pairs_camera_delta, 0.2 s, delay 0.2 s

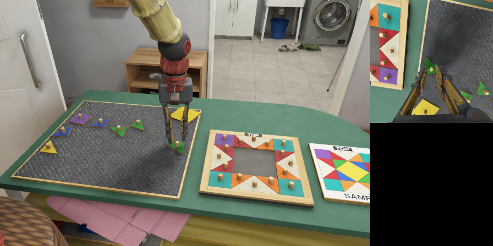R -24 34 894, 1 84 55, -100 3 -3, 26. Camera 1430, -1 -84 -55

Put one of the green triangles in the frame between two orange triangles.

position x=+0 y=+19 z=+14 rotation rx=-0.2 ry=-0.1 rz=+0.1
